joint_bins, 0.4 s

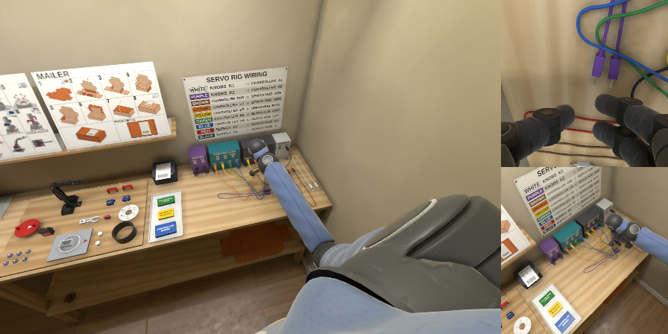R joints 12 20 6 91 -3 -116 11, 667 -560 72, -23 -29 -93, 93 -36 -11, 19, tips 0 -21 177, 15 20 178, -15 20 178. Torso joints 926. Base. Head -34 45. Camera 123 -52 944, 59 -39 -71, -55 -83 0

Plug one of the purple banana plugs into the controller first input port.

123 119 144 133 132 139 119 31 128 128 128 128 128 128 128 128 128 128 128 128 128 128 128
